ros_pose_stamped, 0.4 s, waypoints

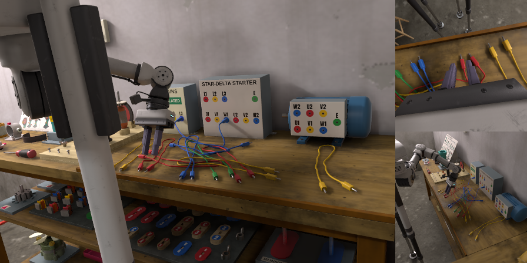R 548 -45 55, -48 11 -87, 23 97 0, 24. Base. Camera -287 -426 343, 93 26 -26, 24 -97 -11
pose: {position: {x: 0.5480, y: -0.0454, z: 0.0553}, orientation: {x: -0.110, y: -0.960, z: -0.029, w: 0.255}}
gripper: {position: 0.0235}
base: {forward: 0.0000, left: 0.0000, turn_left: 0.000}

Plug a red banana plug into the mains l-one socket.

pose: {position: {x: 0.5489, y: -0.0440, z: 0.0156}, orientation: {x: -0.096, y: -0.962, z: -0.026, w: 0.256}}
